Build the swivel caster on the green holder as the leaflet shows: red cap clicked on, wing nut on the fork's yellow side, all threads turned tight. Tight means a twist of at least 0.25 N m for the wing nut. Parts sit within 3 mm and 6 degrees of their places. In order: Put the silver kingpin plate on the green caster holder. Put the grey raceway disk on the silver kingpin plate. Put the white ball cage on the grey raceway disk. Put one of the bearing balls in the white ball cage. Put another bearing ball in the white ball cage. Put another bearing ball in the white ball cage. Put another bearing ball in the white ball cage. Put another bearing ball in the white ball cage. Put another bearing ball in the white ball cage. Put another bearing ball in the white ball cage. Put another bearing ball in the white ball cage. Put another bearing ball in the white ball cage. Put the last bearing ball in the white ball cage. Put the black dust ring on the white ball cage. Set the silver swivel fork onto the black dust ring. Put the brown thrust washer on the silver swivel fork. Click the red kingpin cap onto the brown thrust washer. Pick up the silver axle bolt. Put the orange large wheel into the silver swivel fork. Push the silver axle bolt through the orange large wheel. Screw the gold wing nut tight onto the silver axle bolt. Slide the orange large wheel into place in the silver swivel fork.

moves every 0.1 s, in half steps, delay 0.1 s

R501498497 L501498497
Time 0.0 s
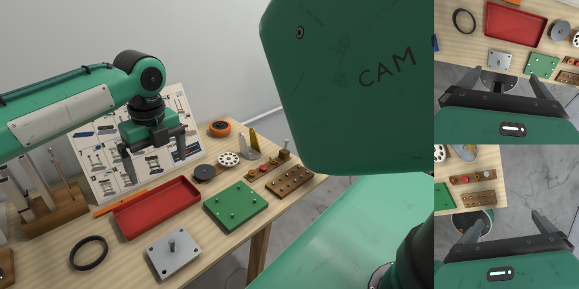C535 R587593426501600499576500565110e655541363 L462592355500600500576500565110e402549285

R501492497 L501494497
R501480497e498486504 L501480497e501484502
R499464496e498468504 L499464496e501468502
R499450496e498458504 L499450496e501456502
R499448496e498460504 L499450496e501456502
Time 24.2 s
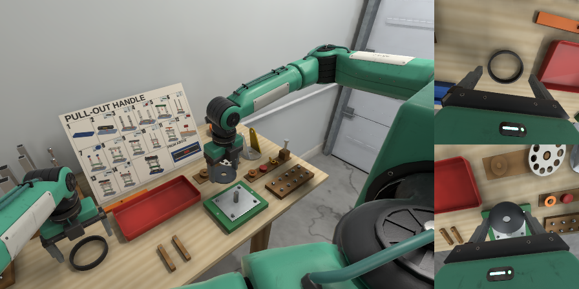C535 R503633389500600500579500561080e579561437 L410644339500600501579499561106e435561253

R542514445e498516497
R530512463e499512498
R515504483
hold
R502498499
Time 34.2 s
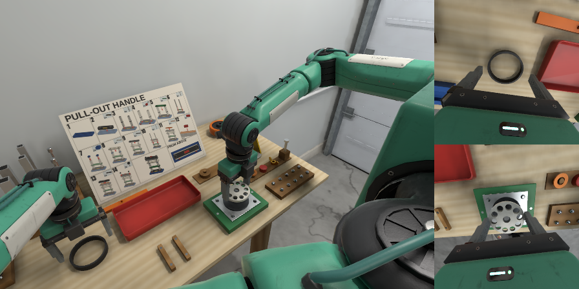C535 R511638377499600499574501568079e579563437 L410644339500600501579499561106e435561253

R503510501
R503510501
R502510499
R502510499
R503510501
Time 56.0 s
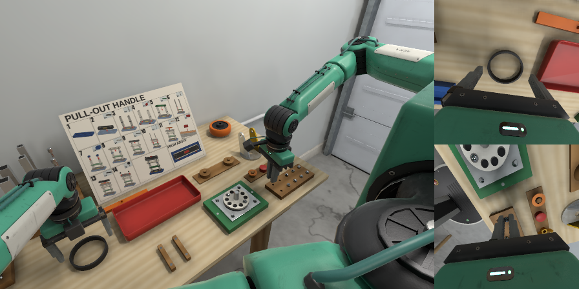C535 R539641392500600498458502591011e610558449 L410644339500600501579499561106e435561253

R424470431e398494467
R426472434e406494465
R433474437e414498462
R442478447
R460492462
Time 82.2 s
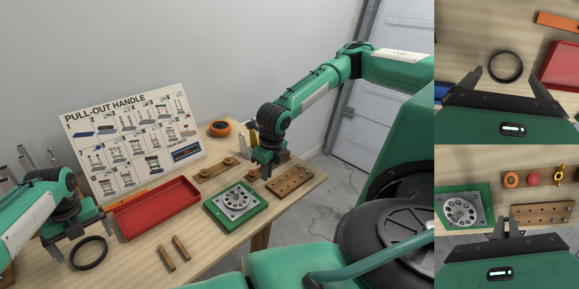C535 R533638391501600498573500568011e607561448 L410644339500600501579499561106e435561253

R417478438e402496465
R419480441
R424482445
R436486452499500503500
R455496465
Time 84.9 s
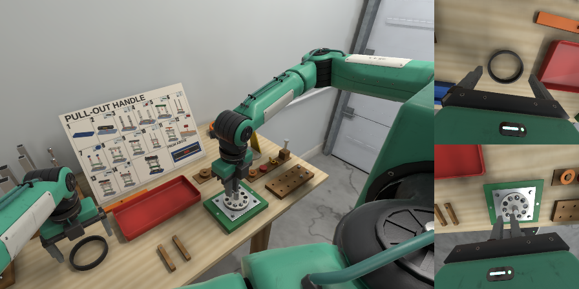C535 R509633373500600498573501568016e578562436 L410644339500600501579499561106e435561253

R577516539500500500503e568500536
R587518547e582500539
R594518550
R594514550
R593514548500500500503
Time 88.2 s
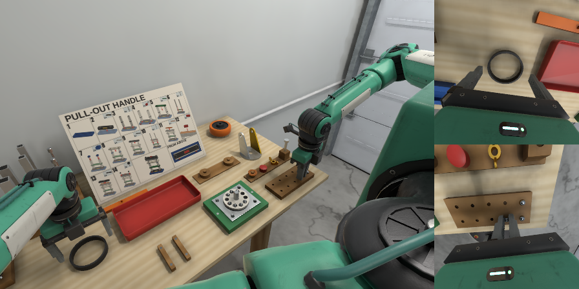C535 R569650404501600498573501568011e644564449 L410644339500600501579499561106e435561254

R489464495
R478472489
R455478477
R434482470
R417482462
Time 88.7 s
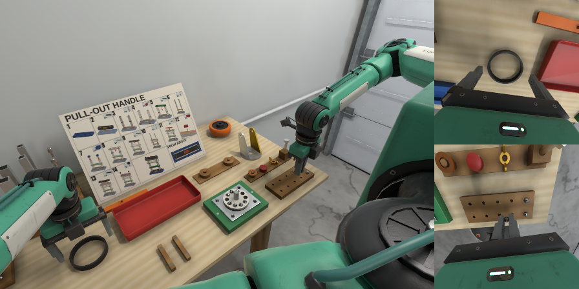C535 R564643402501600498573501568011e638561450 L410643339500600501579499561106e435561254

R409480458499500503500e392500498
R405478456e388496491
R406476457e391494485
R408474456
R409474458
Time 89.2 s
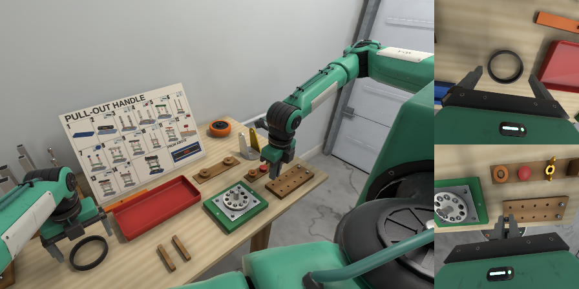C535 R537637391501600498573501568011e604560447 L410644339500600501579499561106e435561253

R415476461
R426482466
R447494475
R468510485
R486528493e481514489
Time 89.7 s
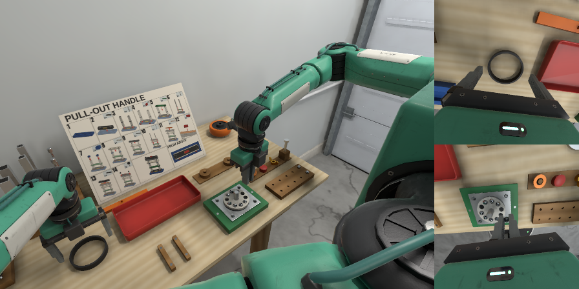C535 R519633383501600498573501568011e588561442 L410644339500600501579499561106e435561253

R496544498e486520490
R500546500
R503538501
R503522501
hold
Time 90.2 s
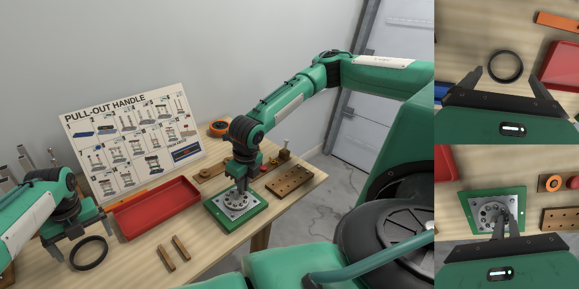C535 R516643382500600498573501568011e586566440 L410644339500600501579499561106e435561253

hold
hold
hold
R503498501500500500510
R503498501500500500505
hold
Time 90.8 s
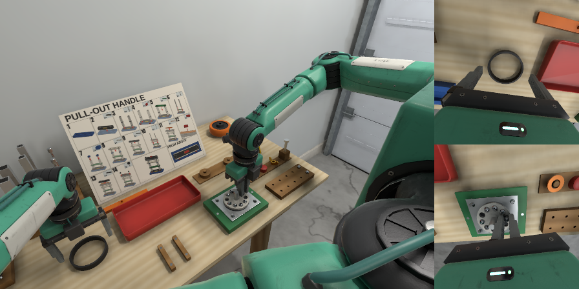C535 R516644382500600498573501568020e586566440 L410644339500600501579499561106e435561253

hold
R502488499
R502470499
R504454499
R506446501500502500500
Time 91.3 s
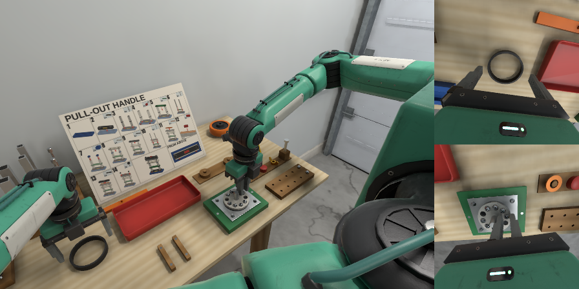C535 R516641382500600498573501568016e586564440 L410644339500600501579499561106e435561253

R513454505500504500500
R523476513500508500500
R541496525500514500503e542490520
R563510539500520500500
R580516550500524500500
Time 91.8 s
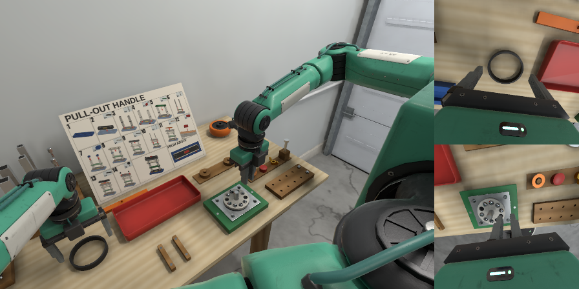C535 R523634386500600498578501562019e595560444 L410644339500600501579499561106e435561253

R589520556500528500500
R593520558500530500504
R593518558500530500500e611504517
R594516560499530498500e610498510
R594516560499530498500e614494505
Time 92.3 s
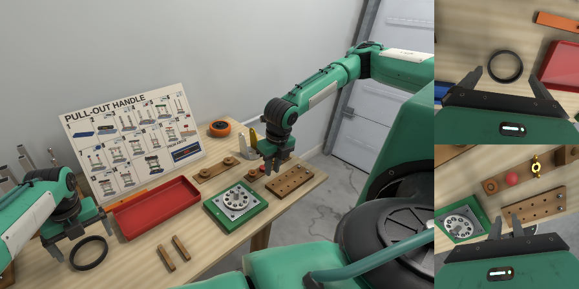C535 R543638399500600498591501542023e619562450 L410644339500600501579499561106e435561253

R594516560500532500500
R591516556502530499500
R577512547502524499500
R556510532500518500500
R532504522500510500500
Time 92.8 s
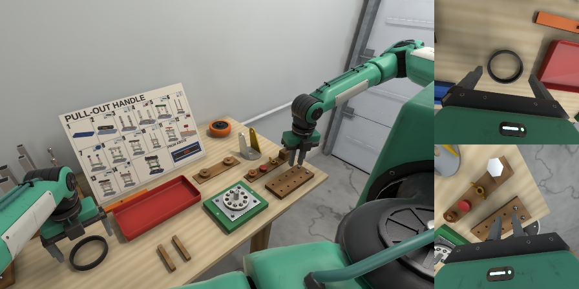C535 R566643414500600498599500517023e648561448 L410643339500600501579499561106e435561253

R514500510
hold
hold
R502500499500502500500
hold
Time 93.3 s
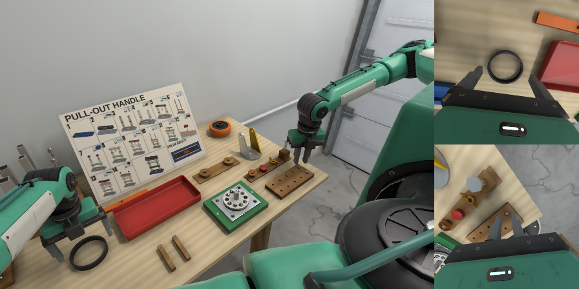C535 R570643417500600498599500512023e654561447 L410644339500600501579499561106e435561253

R502498499500500500500
hold
hold
R502512499
R503526501
R503532501
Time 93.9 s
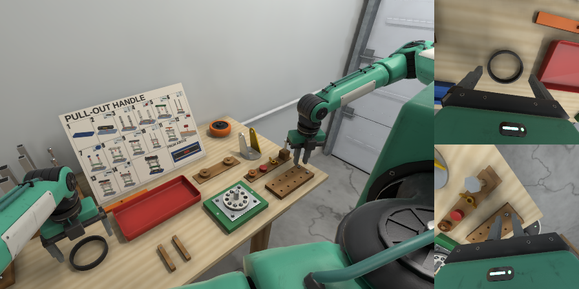C535 R570645417501600498599500512023e653561447 L410644339500600501579499561106e435561253

R500528500
R501516497e489500502
Re494498502
hold
hold
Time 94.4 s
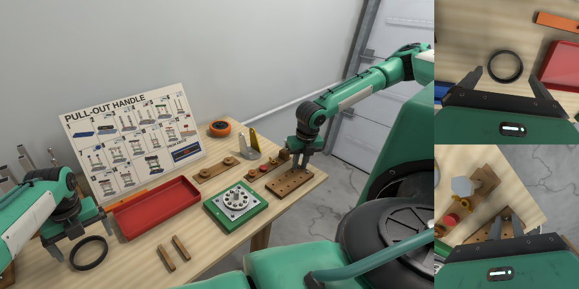C535 R570650417501600498599500512023e652563447 L410644339500600501579499561106e435561253

hold
R503498501500500500477
hold
hold
hold
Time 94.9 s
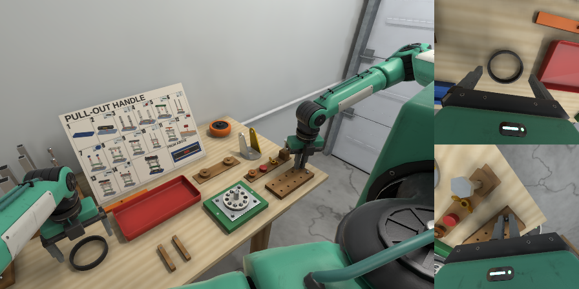C535 R571650417501600498599500512011e652563447 L410644339500600501579499561106e435561253

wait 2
R498484497
R494468494
R482468488
R468476478
R444480463e424500513
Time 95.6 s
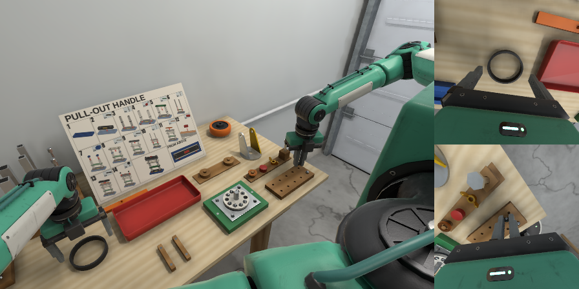C535 R568645415500600498599500512011e651562448 L410643339500600501579499561106e435561253

R423480451e398500514
R410480442
R409480441
R408480439
R406482440e383504488
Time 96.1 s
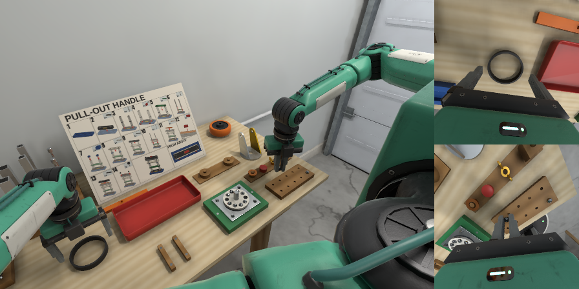C535 R546640402501600498599499512011e626563450 L410644339500600501579499561106e435561254

R406480440e383498480
R406480440e388500474
R409480441e393504466
R410480442e400500464
R415480442499500503500
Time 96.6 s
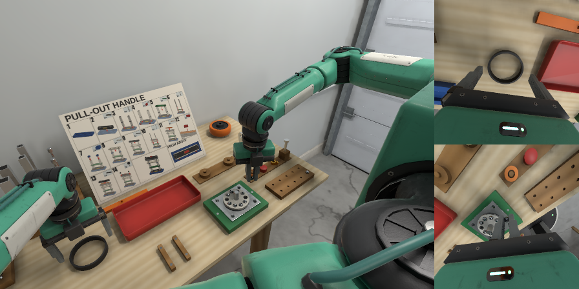C535 R521635387502600498599499512011e595564444 L410644339500600501579499561106e435561253

R424486448
R443494462
R462506475
R482528488
R494544494
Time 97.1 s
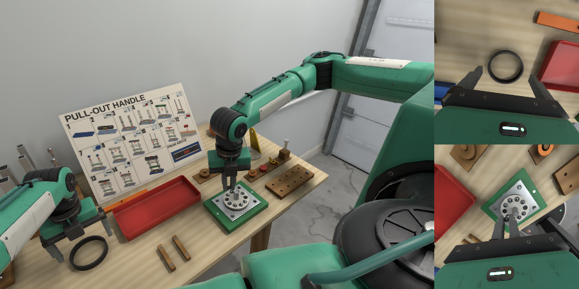C535 R504635376501600498599499512011e576565435 L410644339500600501579499561106e435561253

R500548500e494522492
R500542500
R500522500
R503506501
hold
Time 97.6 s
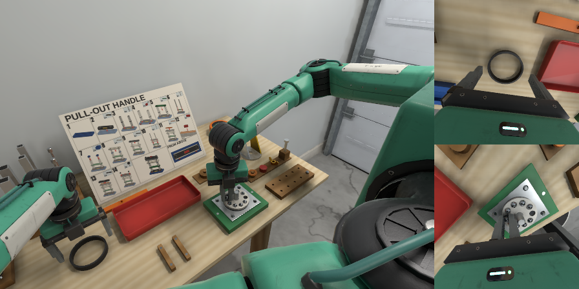C535 R504645376501600498599500512011e575570433 L410644339500600501579499561106e435561253

hold
hold
R502498499500500500510
R502498499500500500505
hold
hold
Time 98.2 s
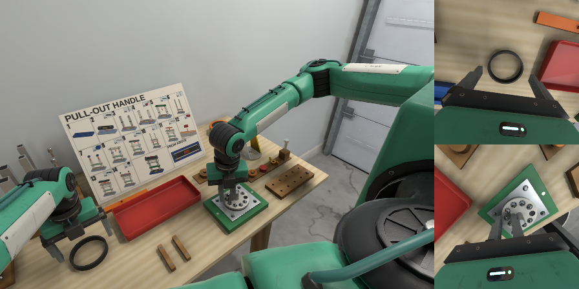C535 R504645376501600498599500512016e575570433 L410644339500600501579499561106e435561253

R504488499
R504468499
R504452499
R506446501
R515456504
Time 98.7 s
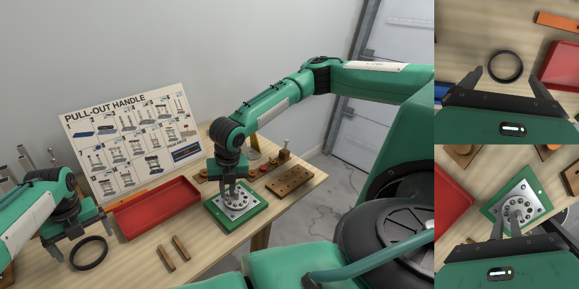C535 R504638376501600498599500512016e575566434 L410644339500600501579499561106e435561253

R528474513
R550496524500500500503e541494525
R574510534e566494537
R592516544
R599516546
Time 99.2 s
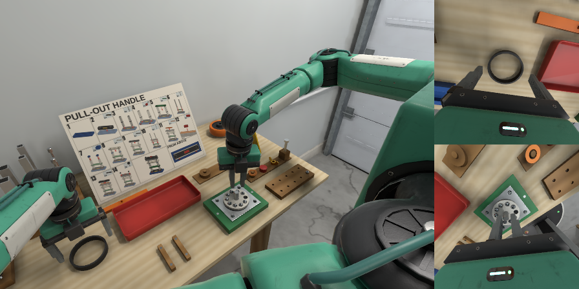C535 R516635382500600498599500512019e589564442 L410644339500600501579499561106e435561253

R602516547500500500503
R603516549
R606514549e611494524
R605514547
R602514547
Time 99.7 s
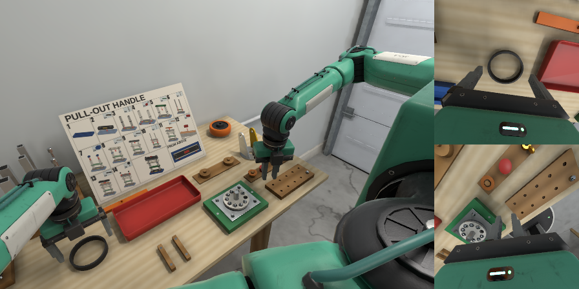C535 R541639393500600498599500512022e613564448 L410644339500600501579499561106e435561253

R605514547
R602514547501500497503e616490496
R601514545e616486489
R587510540e602490484
R565508528e576492484
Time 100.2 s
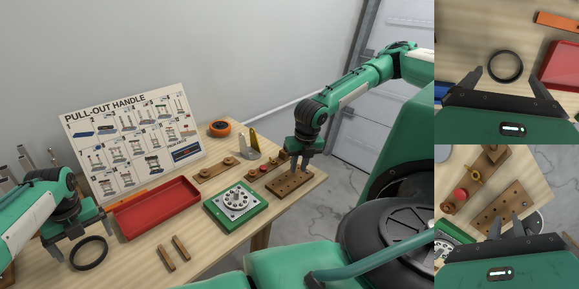C535 R567642406500600498599500512025e645562449 L410644339500600501579499561106e435561253

R537504516
R514500507
hold
hold
hold
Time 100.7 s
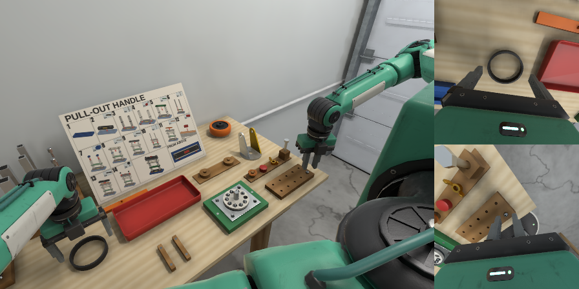C535 R576643410501600498599500512025e657561446 L410644339500600501579499561106e435561254

hold
R500512500
R500526500
R499532498
R499526498
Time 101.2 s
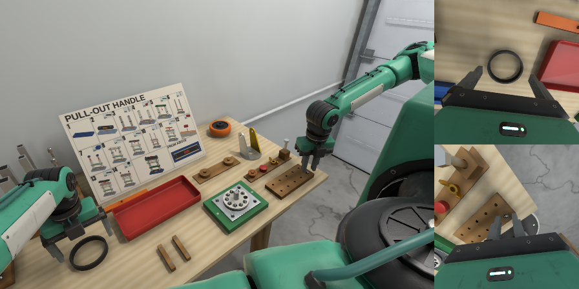C535 R576647410501600498599499512025e656562446 L410644339500600501579499561106e435561254

R502516499
hold
hold
R502498499500500500475
hold
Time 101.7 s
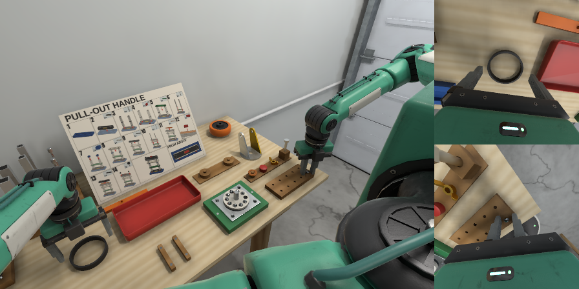C535 R576650410501600498599500512025e655564446 L410644339500600501579499561106e435561254

hold
hold
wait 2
R499484498
R495468496
R482466488
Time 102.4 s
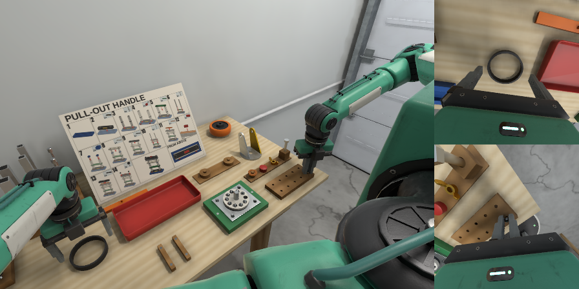C535 R575648410501600498599500512011e655564446 L410644339500600501579499561106e435561254

R465474478
R443478466e422498517
R421480455e397500519
R409478448501500502500e380506511
R407478445e380508504
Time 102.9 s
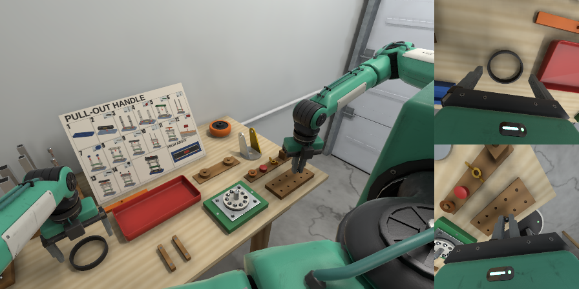C535 R561642402501600498599499512011e640562449 L410644339500600501579499561106e435561254

R406476443e380504497
R407476445e381502489
R404476444e384504482
R405478446e389500476
R412480449e399498472
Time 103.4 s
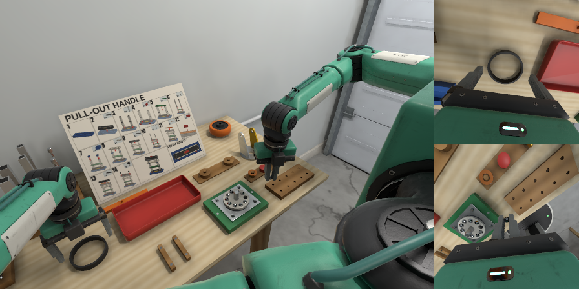C535 R536636388501600498599499512011e608564447 L410644339500600501579499561106e435561253

R421480452499500503500e411498469
R442492464
R464506479
R483528490
R494544494
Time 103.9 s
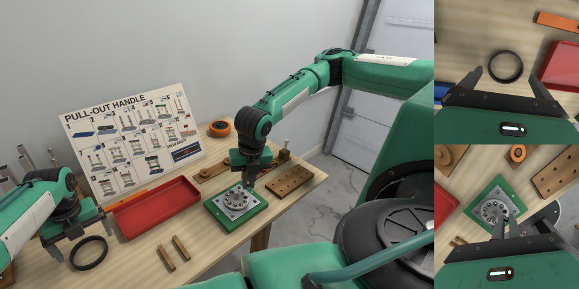C535 R519636378500600498599500512011e586565440 L410644339500600501579499561106e435561254

R499548498
R502542499
R501522502
R503508501
hold
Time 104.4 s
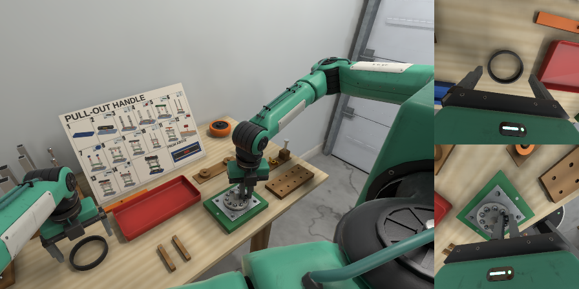C535 R518645378500600498599500512011e586571439 L410644339500600501579499561106e435561253

hold
hold
R503498501500500500510 L501510497
R503494501500500500505 L498522497
R502480499 L499526496
R502462499e495472503 L502522499
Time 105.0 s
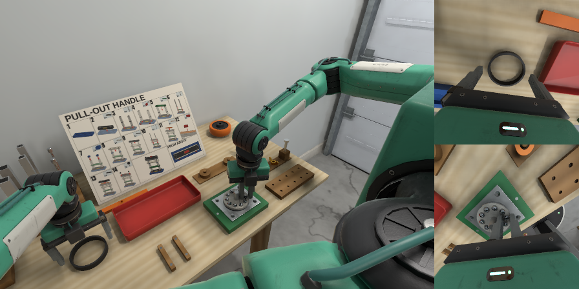C535 R518644378500600498599500512016e586570439 L409647339500600501579499561106e435562254

R503446501e500466507 L502514499
R504440502500500500505e502468506 L503504501500500500460
R505454511500498500500 L503496501500500500460
R508472526500494500516 L503496501500500500460
R511488548499490498500 L503498501500500500460
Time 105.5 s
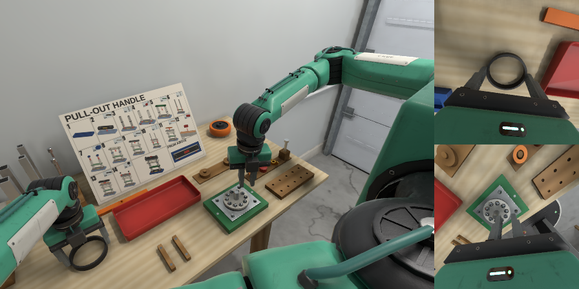C535 R519632381500600498599500514033e588562441 L409650338500600501579499561088e435563255

R514494570500486500515 L503496501500500500490
R517496590500484500500 L503496501500500500490
R520494600500482500514 L502496499501500502490
R519490603500480500500e560482520
R520486605500480500513e557482517 L503498498
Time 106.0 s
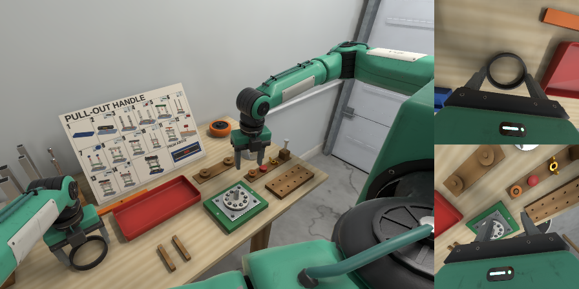C535 R522630404500600498596501529062e603559447 L409650338500600501579499561087e435563254

R520486600500480500500e549484512
R519484603500480500510
R519486603500480500500
R519486603500480500500
R520486600502480499500
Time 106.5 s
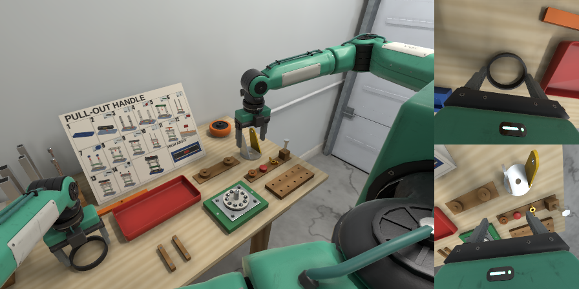C535 R526628429500600497590501544085e614556449 L409650338500600501579499561087e435563254

R518486591502482499500
R514488570500486500500
R510492547500490500500
R506494523
R503496508
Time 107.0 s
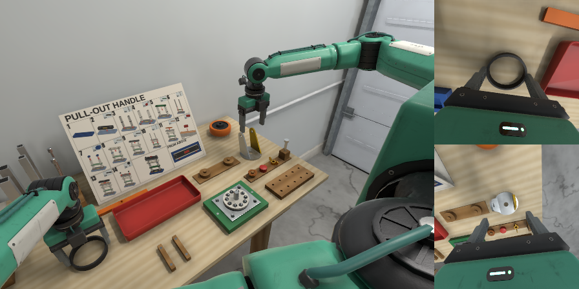C535 R530625448501600497583501556085e620555450 L409650338500600501579499561087e435563254

hold
hold
L503476501
L502452499
L500424500
L504406499
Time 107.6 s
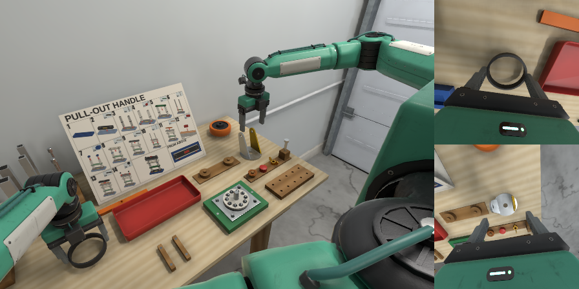C535 R529625448501600498583501556085e621555450 L409643338500600501579499561087e435560252

L512410504e497468499
Re497496499 L523432509
L542452515e498488508
L559470523e497502514
L581488530e495504525
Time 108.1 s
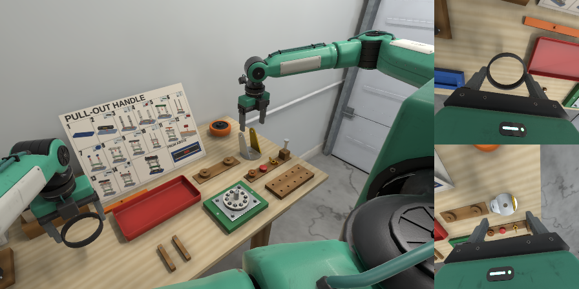C535 R530625448501600498583501556085e620554450 L416625341500600501579499561087e435555251

L598492538e494500531
L606496539e494502541
L610498541e493502551
L607498541
L607498541
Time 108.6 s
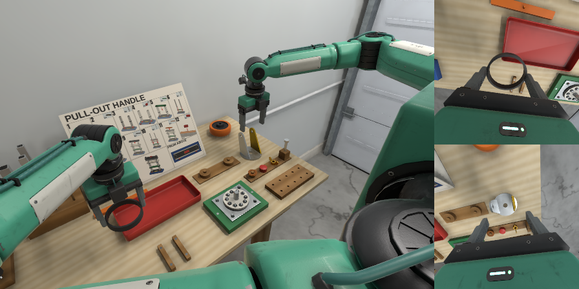C535 R530625448501600498583501556085e621555450 L441624352499600501579500561087e433555261

L609498540
L607498541
L607498541
L606498539e507504585
L607498541e510502590
